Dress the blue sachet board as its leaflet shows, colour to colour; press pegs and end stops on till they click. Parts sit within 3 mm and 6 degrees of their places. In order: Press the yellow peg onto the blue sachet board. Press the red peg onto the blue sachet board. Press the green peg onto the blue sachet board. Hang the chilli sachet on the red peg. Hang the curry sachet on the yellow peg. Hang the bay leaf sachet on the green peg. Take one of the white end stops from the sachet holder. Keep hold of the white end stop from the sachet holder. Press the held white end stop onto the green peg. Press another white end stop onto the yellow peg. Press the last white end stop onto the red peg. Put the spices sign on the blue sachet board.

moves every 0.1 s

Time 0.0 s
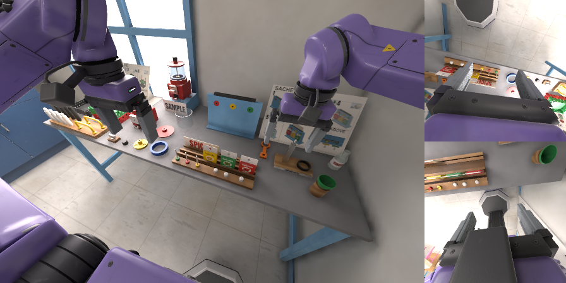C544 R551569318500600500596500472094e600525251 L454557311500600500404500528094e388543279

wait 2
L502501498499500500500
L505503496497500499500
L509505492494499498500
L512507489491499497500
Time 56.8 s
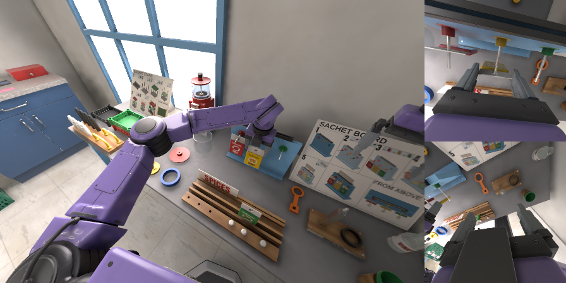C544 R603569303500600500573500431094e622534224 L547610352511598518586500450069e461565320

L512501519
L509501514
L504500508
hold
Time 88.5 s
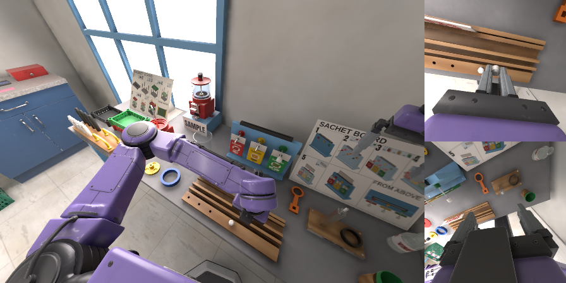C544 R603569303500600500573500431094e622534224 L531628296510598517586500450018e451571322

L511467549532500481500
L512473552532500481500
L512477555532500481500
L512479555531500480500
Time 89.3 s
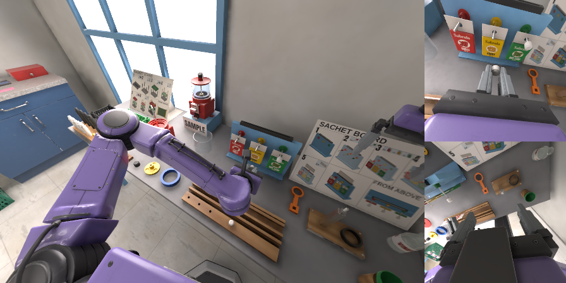C544 R603569303500600500573500431094e622534224 L539613331544548576586500450018e441560320

L510491541528500483500
L510495535524500486500
L508498526516500490500
L506500517509500495500
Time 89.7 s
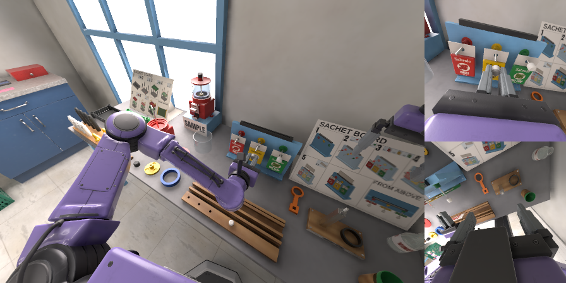C544 R603569303500600500573500431094e622534224 L542610343549520585586500450018e443562321

L504501509504500498500
hold
hold
hold
L501500502
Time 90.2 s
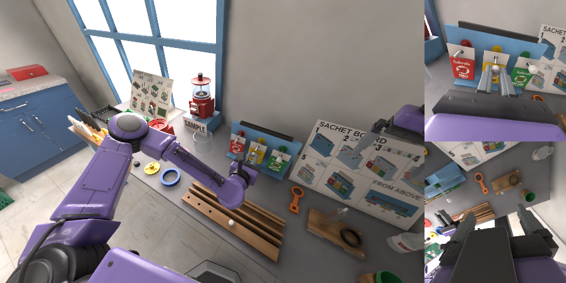C544 R603569303500600500573500431094e622534224 L542611344550517585586500450018e444563321

L504500506
L506500510
L508501512
L508501512
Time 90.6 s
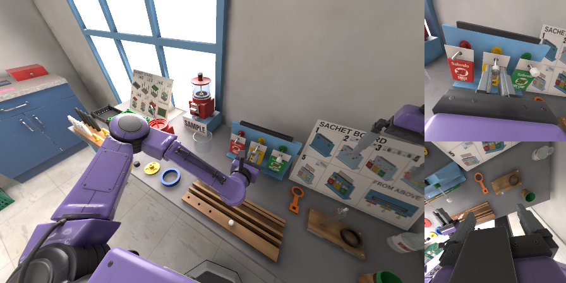C544 R603569303500600500573500431094e622534224 L544611347549517585586500450018e444564321

L507500511
L506500510
L506499510
L506500509500501499500
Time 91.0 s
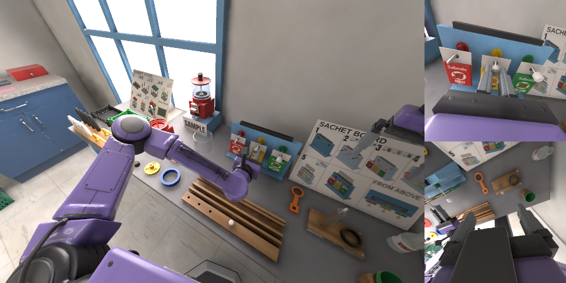C544 R603569303500600500573500431094e622534224 L546611351549517585586500450018e445565322

L506499510
L505500511
L505501509500500500500
L502501506
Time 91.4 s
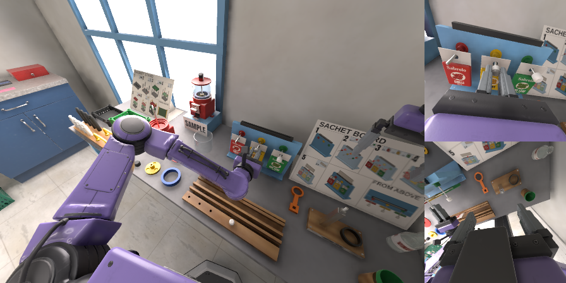C544 R603569303500600500573500431094e622534225 L547611352550517585586500449018e446566322

L500501503
L499501500
L498501498
hold
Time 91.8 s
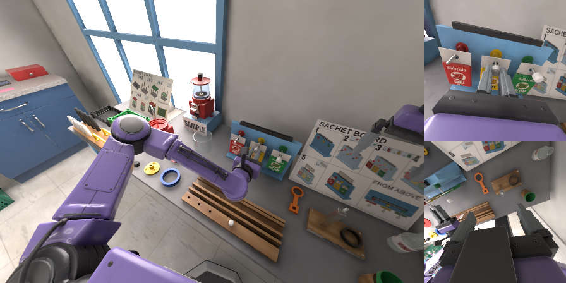C544 R603569303500600499573500431094e622534224 L546611350550517585586500449018e445565321

hold
L499500498
hold
L498500498
L498500498499500500516
L499500499
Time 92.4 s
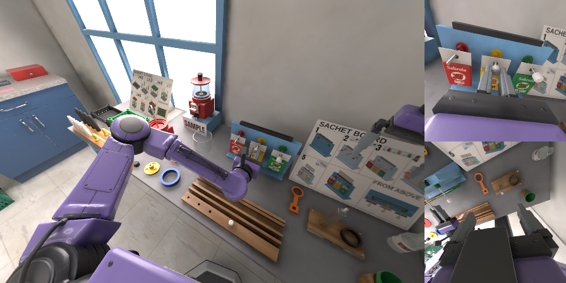C544 R603569303500600499573500431094e622534224 L546611350550517585586500449032e444565321

L500500499
L499498497
L496497492499500501500
L488494480495500504500
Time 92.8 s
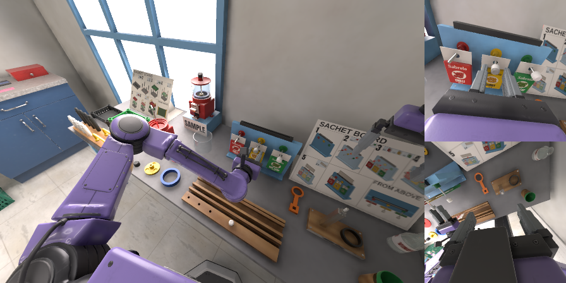C544 R603569303500600499573500431094e622534224 L545610349550518585586499449034e444565321

L481491468490500507500
L476492457481500512500
L474496451474500516500
L474506449469500519500
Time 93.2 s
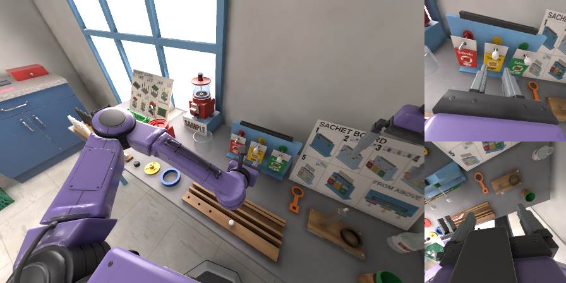C544 R603569303500600500573500431094e622534224 L538608335546543578586500449034e439559320

L476516450467500521500
L478524452466500521500e495505501
L479528453466500521500
L478529453466500521500
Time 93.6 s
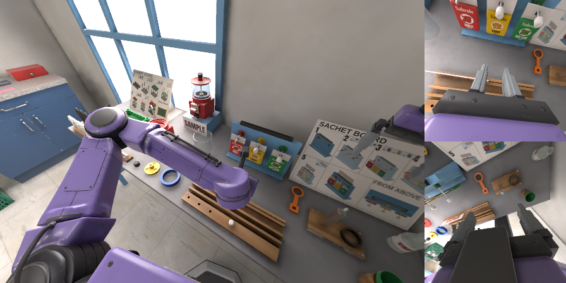C544 R603569303500600500573500431094e622534224 L530616318532578554586500449034e436558319

L478529454466500521500
L478531454465500521500
L479533456465500521500
L479535458466500521500
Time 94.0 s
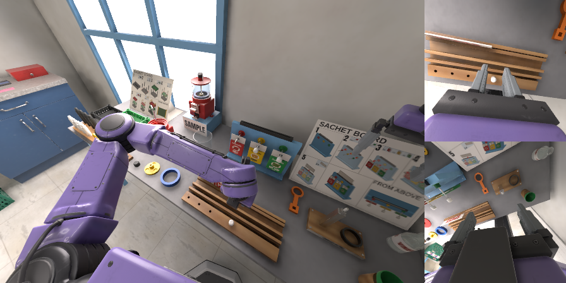C544 R603569303500600500573500431094e622534224 L523626303511598518586500450034e438564321

L480536461468500520500
L484530468473500517500
L488523477480500512500
L494512488489500507500
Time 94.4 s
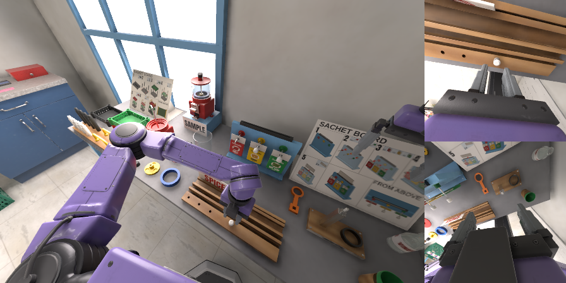C544 R603569303500600500573500431094e622534224 L518636292493599488586500449034e442572322

L497506495495500503500
hold
hold
hold
L500505499
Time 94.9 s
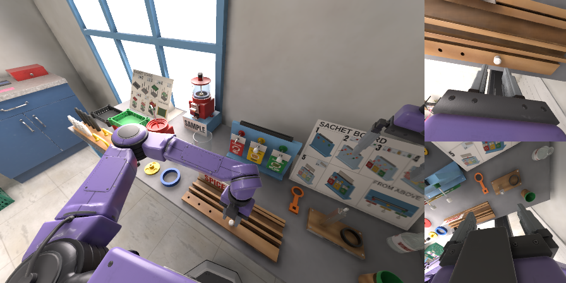C544 R603569303500600500573500431094e622534224 L518637292491598485586500449034e442573322

L501512499
L501522498
L502527499
L502526499
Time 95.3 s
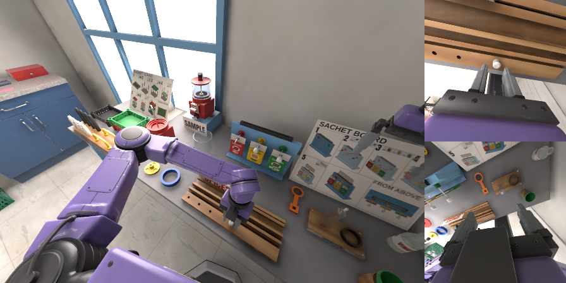C544 R603569303500600500573500431094e622534224 L518643291491598485586500449034e443576322

L501519499
L501510499
hold
L500501500
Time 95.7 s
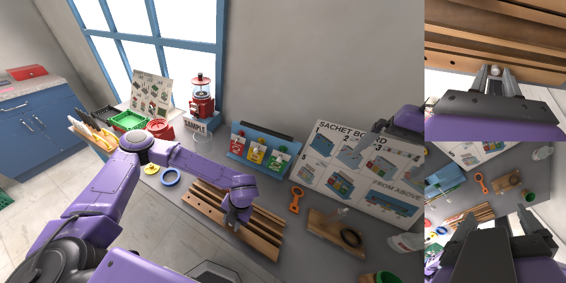C544 R603569303500600500573500431094e622534224 L519648291491598485586500449034e444579322

hold
L499500500500500500466
hold
hold
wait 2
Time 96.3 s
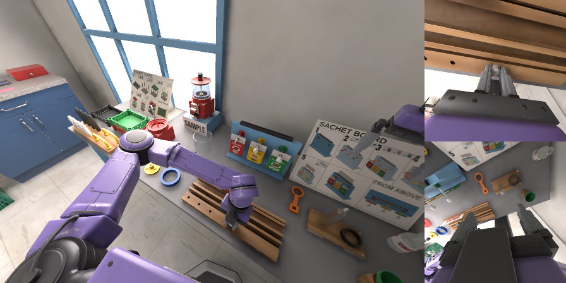C544 R603569303500600500573500431094e622534224 L519648291491598485586500449018e444579322

hold
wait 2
L500496501
L500490502501500499500
L501478507505500497500
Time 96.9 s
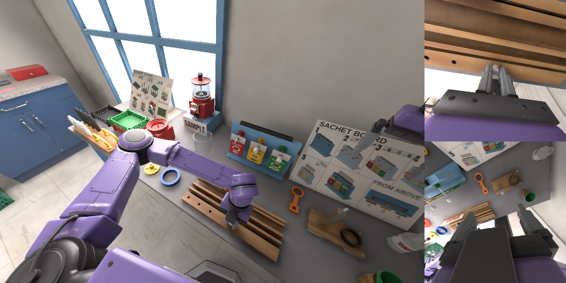C544 R603569303500600500573500431094e622534224 L519646291492599486586500449018e444578322

L501467514511500493500
L501457525519500489500
L501452534525500485500
L502454541529500482500
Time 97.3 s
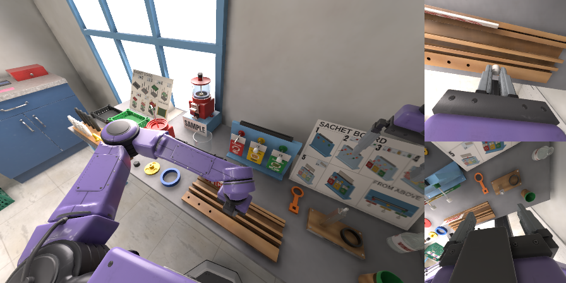C544 R603569303500600500573500431094e622534224 L519632300505600508586500449018e438569322

L503459547531500481500
L503467552532500481500
L503473557532500481500e467493492
L503477559531500481500
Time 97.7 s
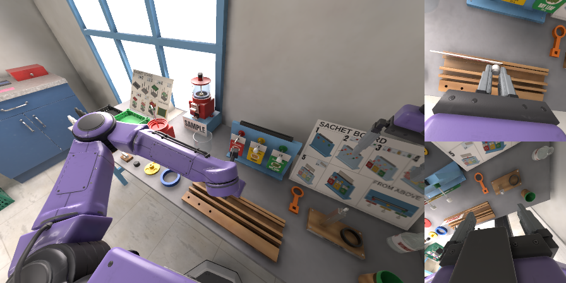C544 R603569303500600500573500431094e622534224 L520621318526586544586500449018e427562318

L502479560531500481500
L502480560532500480500
L502482558532500480500
L503484555532500480500
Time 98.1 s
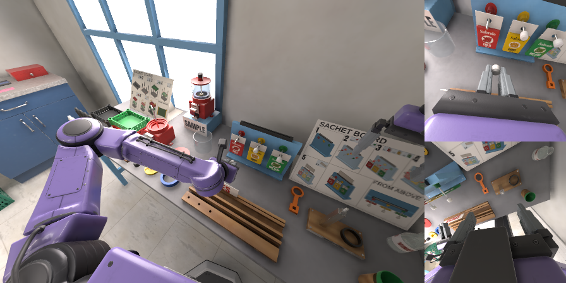C544 R603569303500600500573500431094e622534224 L520614338542557571586500449018e417564316

L503487550531500481500
L504491544528500483500
L504496537523500486500
L505499527516500490500
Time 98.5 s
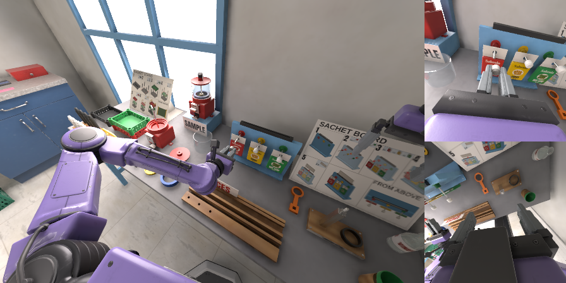C544 R603569303500600500573500431094e622534224 L521610353549524584586500449018e414571315

L505501518510500494500
L504501509
hold
hold
